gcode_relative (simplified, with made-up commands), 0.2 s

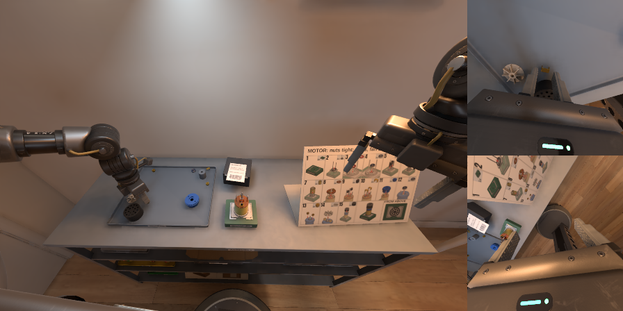R 359 -267 340, 0 0 -100, -64 -77 0, 110. L 440 407 39, 0 0 -100, -54 -84 0, 29. Base. Camera 133 9 590, 73 8 -67, 11 -99 0

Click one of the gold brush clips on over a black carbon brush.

T2 G91 G1 X-0.2 Y0.2 Z-10.8 A0.0 B0.0 C0.2 S29.3
